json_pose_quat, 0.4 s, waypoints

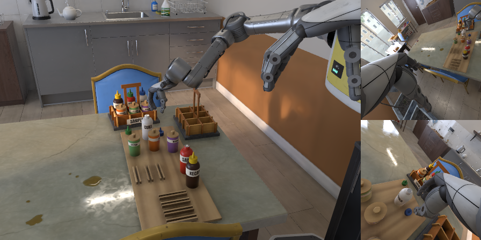R 684 -420 158, 0 0 -100, 70 -71 0, 33, tips 15 26 135, 26 75 136, 7 76 135, -11 44 71. L 453 400 590, 0 0 -100, -91 42 0, 104, tips 9 10 133, 25 -112 135, 7 -113 135, -11 -113 131. Base. Camera 694 828 763, -8 -88 -47, -100 8 1
{"right": {"position": [0.684, -0.420, 0.158], "rotation": [0.000, 0.925, 0.379, 0.000], "gripper": 0.033, "thumb": [0.015, 0.026, 0.135], "index": [0.026, 0.075, 0.136], "middle": [0.007, 0.076, 0.135], "ring": [-0.011, 0.044, 0.071]}, "left": {"position": [0.453, 0.400, 0.590], "rotation": [0.001, 0.539, -0.842, 0.001], "gripper": 0.104, "thumb": [0.009, 0.010, 0.133], "index": [0.025, -0.112, 0.135], "middle": [0.007, -0.113, 0.135], "ring": [-0.011, -0.113, 0.131]}, "base": [0.000, 0.000, 0.000]}

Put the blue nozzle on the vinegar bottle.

{"right": {"position": [0.670, -0.439, 0.071], "rotation": [0.002, 0.939, 0.344, -0.003], "index": [0.026, 0.076, 0.136]}, "left": {"position": [0.454, 0.399, 0.589]}}
